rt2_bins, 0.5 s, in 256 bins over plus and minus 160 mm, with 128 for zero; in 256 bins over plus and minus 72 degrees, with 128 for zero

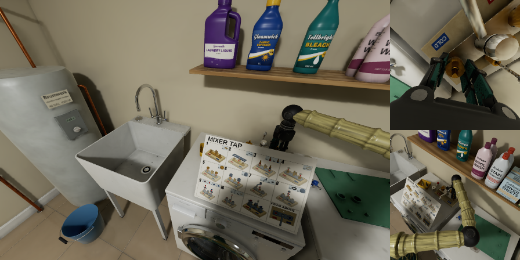R 680 -546 941, 0 0 -100, 99 13 0, 39. Base. Camera 138 -11 1476, 83 -9 -56, -11 -99 0

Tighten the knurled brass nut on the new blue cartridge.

0 128 128 128 128 127 43 141 128 128 128
